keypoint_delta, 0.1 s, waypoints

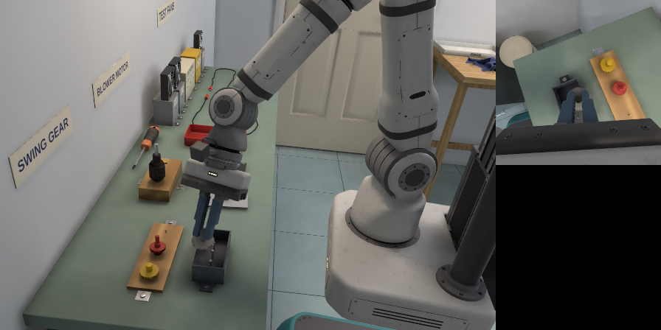R -42 503 607, -18 88 -43, -93 -1 37, 10. Camera 589, 4 51 86, 100 -7 0

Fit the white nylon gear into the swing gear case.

R517514485493500502512500494
